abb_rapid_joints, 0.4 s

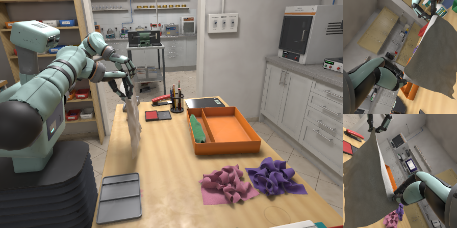R joints 111 84 -55 137 -126 87 -150, 416 -131 1193, 38 0 -93, 80 50 33, 0, tips 11 29 105, 16 40 104, 2 38 105. L joints 133 81 -78 136 103 -79 83, 416 103 1200, 37 0 -93, -80 50 -32, 0, tips 13 -33 103, 17 -45 104, 3 -44 103. Torso joints 214. Base. Camera 476 -868 1448, 11 90 -41, 99 -13 -3
T_ROB_R: MoveAbsJ [111.2,83.5,-55.3,137.4,-125.9,87.5,-150.1], vmax, fine, tool0;
T_ROB_R: g_MoveTo 0.0;
T_ROB_R: Set_thumb [11.3,29.0,104.9];
T_ROB_R: Set_index [15.6,39.5,104.3];
T_ROB_R: Set_middle [2.2,38.2,105.3];
T_ROB_L: MoveAbsJ [132.7,81.0,-78.4,135.5,102.6,-78.6,83.4], vmax, fine, tool0;
T_ROB_L: g_MoveTo 0.0;
T_ROB_L: Set_thumb [13.3,-33.5,103.3];
T_ROB_L: Set_index [17.2,-45.4,104.4];
T_ROB_L: Set_middle [3.2,-44.2,103.4];
Set_torso [213.5];
Set_base [0.0,0.0,0.0];

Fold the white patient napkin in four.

T_ROB_R: MoveAbsJ [110.4,84.3,-54.9,143.0,-127.6,88.3,-145.5], vmax, fine, tool0;
T_ROB_R: Set_thumb [13.4,42.0,100.9];
T_ROB_R: Set_index [16.3,31.1,100.5];
T_ROB_R: Set_middle [3.5,33.9,102.8];
T_ROB_L: MoveAbsJ [133.8,83.1,-77.8,139.4,104.1,-79.6,85.6], vmax, fine, tool0;
T_ROB_L: Set_thumb [14.2,-39.7,101.2];
T_ROB_L: Set_index [16.9,-40.2,102.3];
T_ROB_L: Set_middle [3.3,-44.4,103.6];
Set_base [0.1,0.0,0.0];
